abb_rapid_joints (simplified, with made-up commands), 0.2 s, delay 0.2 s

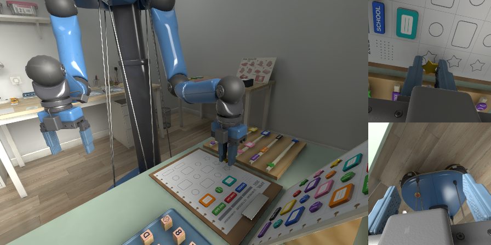R joints -24 19 94 0 -114 24, 500 -27 117, 0 0 -100, 0 -100 0, 94. L joints 30 14 89 0 -102 -75, 459 438 41, 0 0 -100, -70 -71 0, 22. Torso joints 653. Base. Camera 936 339 362, -93 -6 -37, -5 100 -5
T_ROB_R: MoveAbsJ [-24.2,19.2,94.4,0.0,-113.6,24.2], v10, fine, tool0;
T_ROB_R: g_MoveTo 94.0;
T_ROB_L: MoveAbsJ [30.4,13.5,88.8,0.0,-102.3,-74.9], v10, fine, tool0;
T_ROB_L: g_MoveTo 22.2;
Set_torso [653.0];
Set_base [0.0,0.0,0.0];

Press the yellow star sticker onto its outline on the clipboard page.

T_ROB_L: MoveAbsJ [30.3,13.5,84.7,-0.1,-98.3,-75.2], v100, fine, tool0;
T_ROB_L: g_MoveTo 32.2;
Set_base [0.0,-0.1,0.0];
